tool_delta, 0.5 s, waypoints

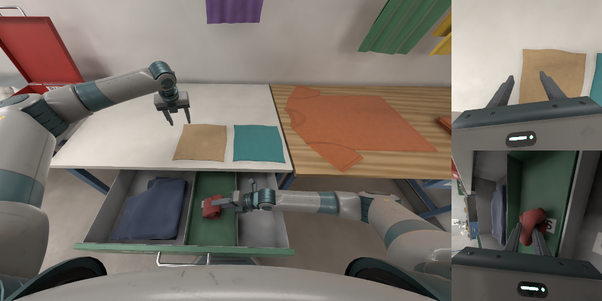R -46 744 256, -81 57 11, 57 82 -8, 29. L -219 496 570, -5 97 25, 98 0 18, 71. Base. Head 0 51. Camera 793, 0 78 62, 100 0 0

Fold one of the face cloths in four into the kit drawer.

R499494491496500500503 L500499500 B500500500
